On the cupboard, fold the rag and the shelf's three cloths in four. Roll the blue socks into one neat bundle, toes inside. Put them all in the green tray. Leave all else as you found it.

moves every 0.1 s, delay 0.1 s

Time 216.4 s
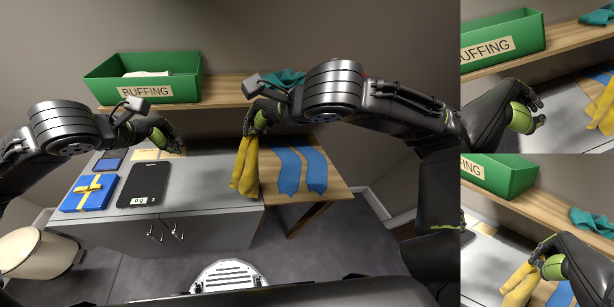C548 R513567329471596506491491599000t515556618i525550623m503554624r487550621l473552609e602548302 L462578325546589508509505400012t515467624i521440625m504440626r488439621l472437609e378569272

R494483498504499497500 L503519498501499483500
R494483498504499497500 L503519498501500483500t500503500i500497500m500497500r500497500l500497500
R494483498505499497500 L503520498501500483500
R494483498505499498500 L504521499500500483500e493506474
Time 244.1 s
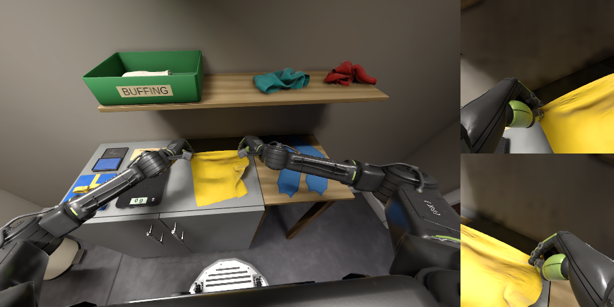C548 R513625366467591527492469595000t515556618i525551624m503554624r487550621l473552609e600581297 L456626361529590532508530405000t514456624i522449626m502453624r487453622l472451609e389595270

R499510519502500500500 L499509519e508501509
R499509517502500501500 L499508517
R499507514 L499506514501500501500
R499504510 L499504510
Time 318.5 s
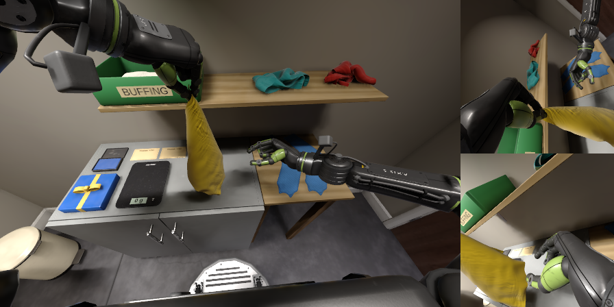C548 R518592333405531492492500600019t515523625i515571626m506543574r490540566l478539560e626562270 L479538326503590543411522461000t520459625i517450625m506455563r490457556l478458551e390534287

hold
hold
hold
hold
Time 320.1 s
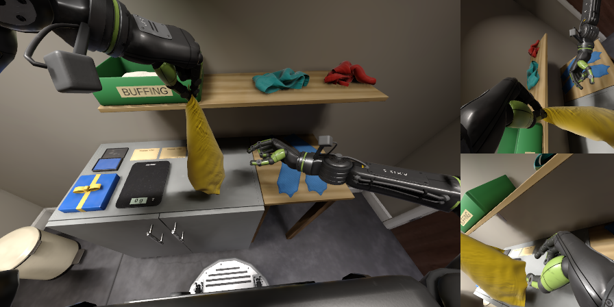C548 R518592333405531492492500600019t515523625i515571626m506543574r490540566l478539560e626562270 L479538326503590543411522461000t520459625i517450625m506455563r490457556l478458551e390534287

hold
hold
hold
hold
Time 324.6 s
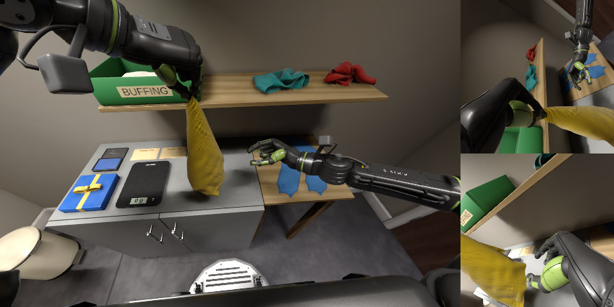C548 R518592333405531492492500600019t515523625i515571626m506543574r490540566l478539560e626562270 L479538326505590543408521468000t519459625i517449625m506455563r490457556l478458551e389535287

L499500497501510501500t497482494i502515494
L500500498501511502500t497481494i502515494
L500500498501512502500
L500501497502513502500
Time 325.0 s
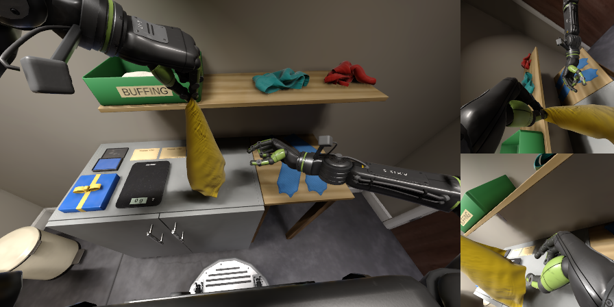C548 R518592333405531492492500600019t515523625i515571626m506543574r490540567l478539560e626562270 L479539325510589544403519482000t520461626i519450625m506455563r490457556l478458551e389538287

L500501497502513502500i495513494
L500501497501514502500t502480494
L501500497501515502500i494508496
L501501497502515502500i495507497
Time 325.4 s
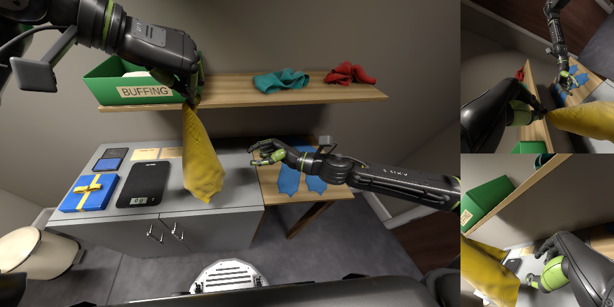C548 R518592333405531492492500600019t515523625i515571626m506543574r490540567l478539560e626562270 L480539325516589543401517503000t511458625i524456623m506455563r490457556l478458551e390541289

L500501497502515502500t506483495
L500501497502515502500
L500500498502515503500i499510496
L500500498502515503500e507501506
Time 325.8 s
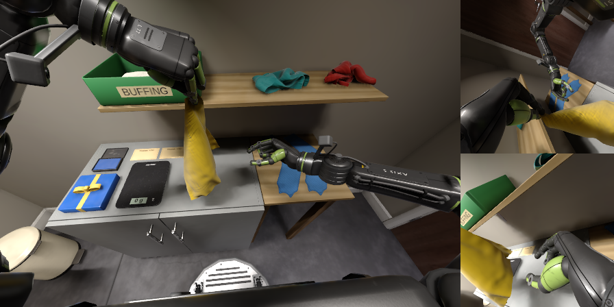C548 R518592333405531492492500600019t515523625i515571626m506543574r490540566l478539560e626562270 L480540324523588541404514523000t506455624i519455624m506454563r490457556l478458551e393544292

L501501497501515502500
L500501497501515502500i498506497
L500501498502515503500
L500500498502514503500i496504498
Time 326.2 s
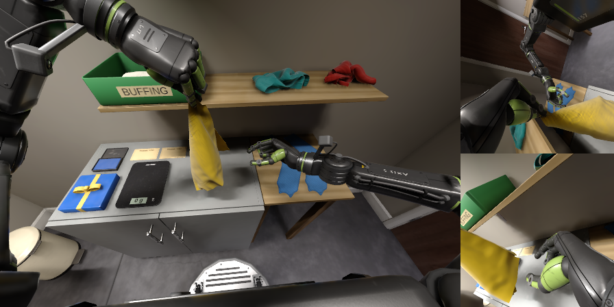C548 R518592332405531492492500600019t515523625i515571626m506543574r490540566l478539560e626562270 L481540323530588537413509548000t509453624i523459622m506454563r490457556l478458551e396545295

L501500497501513502500
L500500498501512502500i498506497
L500500498502512502500
L500500498502511502500
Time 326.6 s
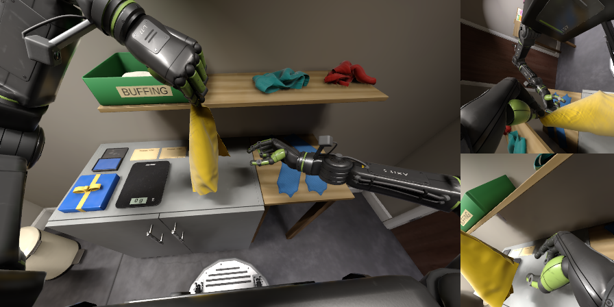C548 R518592332405531492492500600019t515523625i515571626m506543574r490540566l478539560e626562270 L482541323534588533423506564000t505453623i518457623m506453563r490457556l478458551e401545298

L500501498501510502500
L500500498501509501500
L500500498501508501500
L499500498501507501500
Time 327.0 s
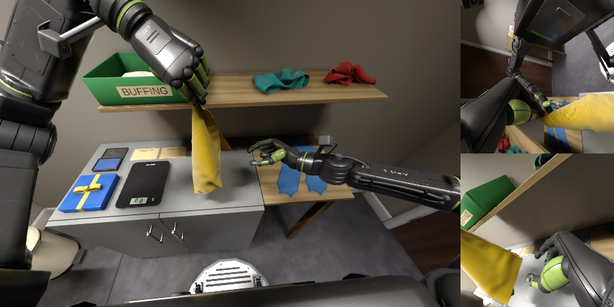C548 R518592332405531492492500600019t515523625i515571626m506543574r490540566l478539560e626562270 L482541322537588529436502577000t506453624i519458622m506453563r490457556l478458551e405545300

L499500498501505501500
L500499498500503501500
L499499498500502501500
hold
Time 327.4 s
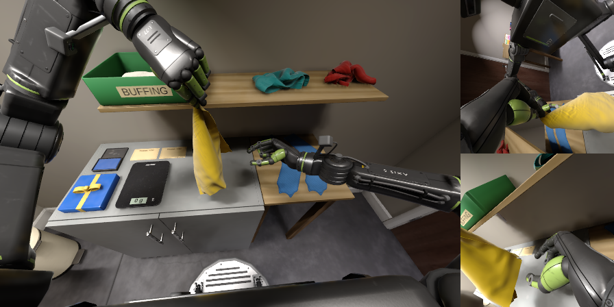C548 R518592332405531492492500600019t515523625i515571626m506543574r490540566l478539560e626562270 L483542322538588527442500582000t506453624i519459622m506453563r490457556l478458551e407545301

L499499499
hold
hold
hold
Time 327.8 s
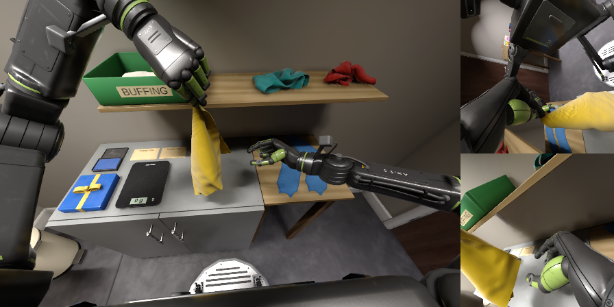C548 R518592332405531492492500600019t515523625i515571626m506543574r490540566l478539560e626562270 L482542322538589526443500582000t506453624i519459622m506453563r490457556l478458551e407545301

hold
hold
hold
hold
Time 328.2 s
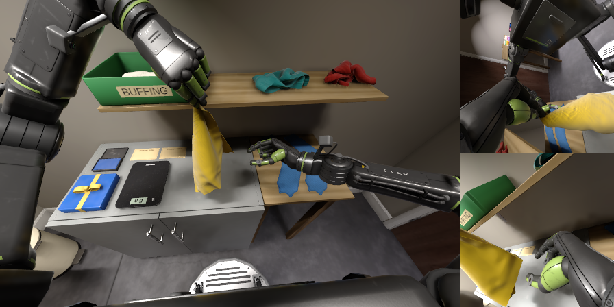C548 R518592332405531492492500600019t515523625i515571626m506543574r490540567l478539560e626562270 L482542322538589526443500582000t506453624i519459622m506453563r490457556l478458551e407545301

hold
hold
hold
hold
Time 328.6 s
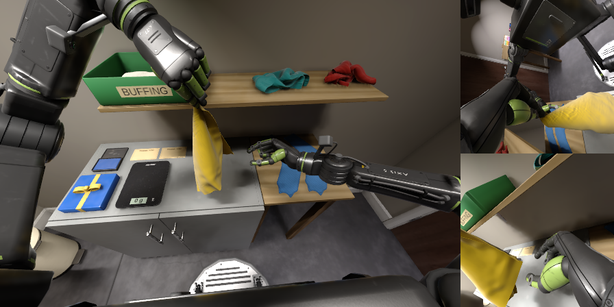C548 R518592332405531492492500600019t515523625i515571626m506543574r490540566l478539560e626562270 L482542322538589526443500582000t506453624i519459622m506453563r490457556l478458551e407545301

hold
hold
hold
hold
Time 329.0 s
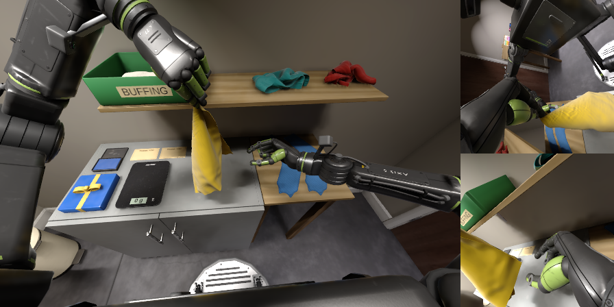C548 R518592332405531492492500600019t515523625i515571626m506543574r490540566l478539560e626562270 L482542322538589526443500582000t506453624i519459622m506453563r490457556l478458551e407545301

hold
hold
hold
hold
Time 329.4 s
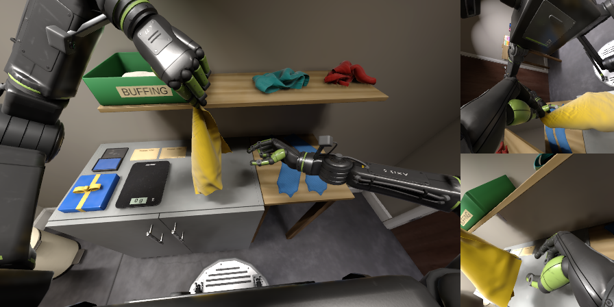C548 R518592332405531492492500600019t515523625i515571626m506543574r490540566l478539560e626562270 L482542322538589526443500582000t506453624i519459622m506453563r490457556l478458551e407545301

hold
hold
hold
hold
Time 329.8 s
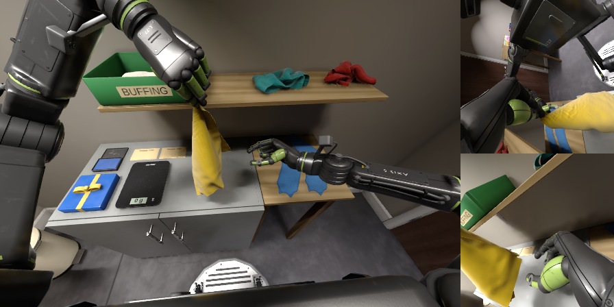C548 R518592332405531492492500600019t515523625i515571626m506543574r490540566l478539560e626562270 L482542322538589526443500582000t506453624i519459622m506453563r490457556l478458551e407545301

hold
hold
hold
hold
R497498500500500501500
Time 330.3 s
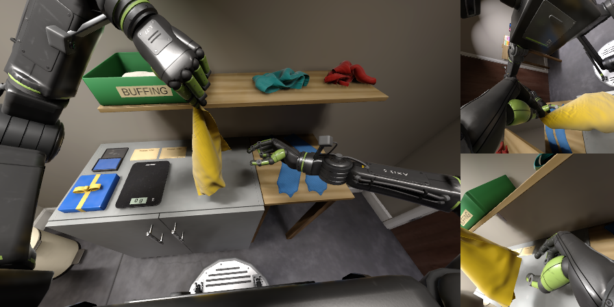C548 R518592332405531492492500600019t515523625i515571626m506543574r490540566l478539560e626562270 L482542322538589526443500582000t506453624i519459622m506453563r490457556l478458551e407545301

R495497502500500503500
R492496505500500504500
R490496506499500506500
R488495506499500507500
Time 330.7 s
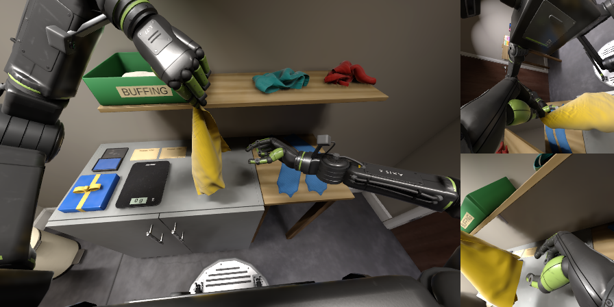C548 R516591334404527492492500600019t515523625i515571626m506543574r490540567l478539560e625565271 L482542322538589526443500582000t506453624i519459622m506453563r490457556l478458551e407545302

R487494506500501507500
R486494505500501507500
R485496503499500506500
R484497500500500505500
